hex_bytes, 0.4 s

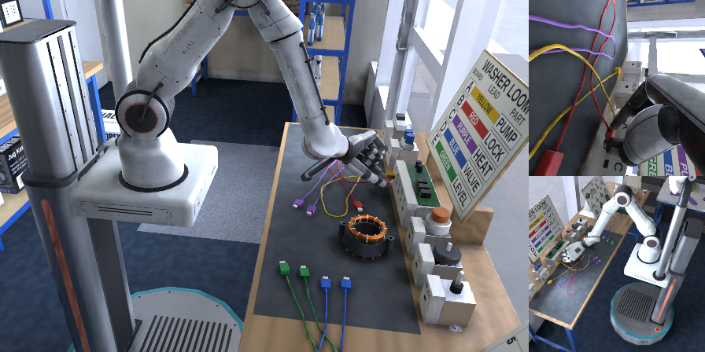R 358 652 1070, 77 63 -8, 15 -5 99, 6, tips 22 46 176, 23 82 178, 10 64 88, -14 61 79, -31 59 72. Base. Camera 1555, 1 52 85, 100 -3 0

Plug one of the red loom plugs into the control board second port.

7CB8068567F8812801FFF800800800800800800800800800800800800800800800800800800
